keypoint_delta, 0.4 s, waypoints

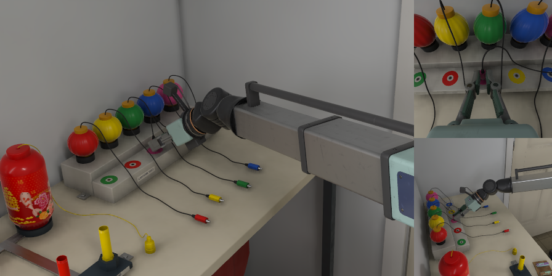R -155 669 1326, -68 55 48, 58 0 81, 11. Camera 733, -3 45 89, 100 6 0

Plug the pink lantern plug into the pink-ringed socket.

R499510502508505506495505487
